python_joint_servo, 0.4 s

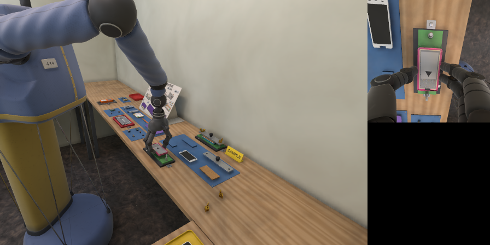R joints 105 11 -127 111 -54 3 -40, 639 28 855, -1 0 -100, -70 -71 1, 49, tips 0 -36 176, 15 35 178, -15 35 178. Torso joints 741. Base. Camera 905 -871 1422, -14 90 -41, 98 17 5
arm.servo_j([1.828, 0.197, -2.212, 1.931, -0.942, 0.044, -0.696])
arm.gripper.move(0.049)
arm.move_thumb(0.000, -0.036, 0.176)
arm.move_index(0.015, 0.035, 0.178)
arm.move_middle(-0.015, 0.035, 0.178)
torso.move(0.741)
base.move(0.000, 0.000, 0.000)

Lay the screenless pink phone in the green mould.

arm.servo_j([1.816, 0.195, -2.217, 1.925, -0.939, 0.035, -0.700])
arm.gripper.move(0.035)
arm.move_thumb(0.000, -0.025, 0.174)
arm.move_index(0.015, 0.025, 0.176)
arm.move_middle(-0.015, 0.026, 0.176)
